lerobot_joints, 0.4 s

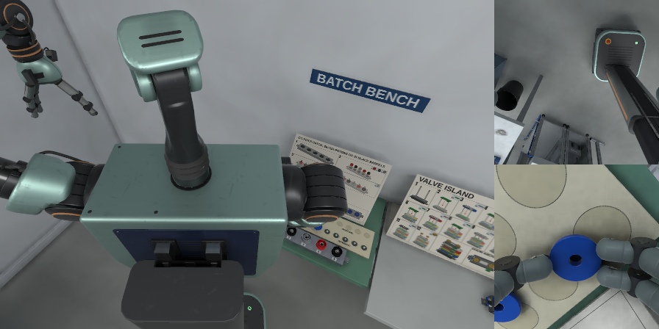R joints 20 1 55 1 -75 -17, 505 -241 814, 0 0 -100, 96 29 0, 32, tips 0 -26 130, 12 22 131, -12 22 131. L joints 18 131 117 -46 90 -70, 339 393 1446, 0 0 -100, 0 -100 0, 126, tips 0 75 145, 12 -74 147, -12 -74 147. Torso joints 903. Base. Camera -235 -92 1882, 66 0 -75, 0 -100 1
{"right_j1.pos": 19.6, "right_j2.pos": 0.5, "right_j3.pos": 55.3, "right_j4.pos": 0.8, "right_j5.pos": -74.7, "right_j6.pos": -17.4, "right_grip.pos": 25, "right_thumb_x.pos": 0.0, "right_thumb_y.pos": -26.5, "right_thumb_z.pos": 129.9, "right_index_x.pos": 11.5, "right_index_y.pos": 21.9, "right_index_z.pos": 131.3, "right_middle_x.pos": -11.5, "right_middle_y.pos": 22.5, "right_middle_z.pos": 131.1, "left_j1.pos": 18.3, "left_j2.pos": 131.1, "left_j3.pos": 117.0, "left_j4.pos": -45.6, "left_j5.pos": 89.8, "left_j6.pos": -70.0, "left_grip.pos": 100, "left_thumb_x.pos": 0.0, "left_thumb_y.pos": 75.2, "left_thumb_z.pos": 145.4, "left_index_x.pos": 11.5, "left_index_y.pos": -74.1, "left_index_z.pos": 146.5, "left_middle_x.pos": -11.5, "left_middle_y.pos": -74.1, "left_middle_z.pos": 146.5, "t1.pos": 902.5, "forward.pos": 0.0, "left.pos": 0.0, "turn_left.pos": 0.0}

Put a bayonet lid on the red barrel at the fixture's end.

{"right_j1.pos": 19.2, "right_j2.pos": 0.5, "right_j3.pos": 56.6, "right_j4.pos": 0.7, "right_j5.pos": -75.7, "right_j6.pos": -17.4, "right_grip.pos": 13, "right_thumb_x.pos": 0.0, "right_thumb_y.pos": -14.4, "right_thumb_z.pos": 124.3, "right_index_x.pos": 11.5, "right_index_y.pos": 11.8, "right_index_z.pos": 126.5, "right_middle_x.pos": -11.5, "right_middle_y.pos": 12.3, "right_middle_z.pos": 126.4, "left_j1.pos": 18.3, "left_j2.pos": 131.1, "left_j3.pos": 117.0, "left_j4.pos": -45.7, "left_j5.pos": 89.8, "left_j6.pos": -70.0, "left_grip.pos": 100, "left_thumb_x.pos": 0.0, "left_thumb_y.pos": 75.2, "left_thumb_z.pos": 145.4, "left_index_x.pos": 11.5, "left_index_y.pos": -74.1, "left_index_z.pos": 146.5, "left_middle_x.pos": -11.5, "left_middle_y.pos": -74.1, "left_middle_z.pos": 146.5, "t1.pos": 902.5, "forward.pos": 0.0, "left.pos": 0.1, "turn_left.pos": 0.0}
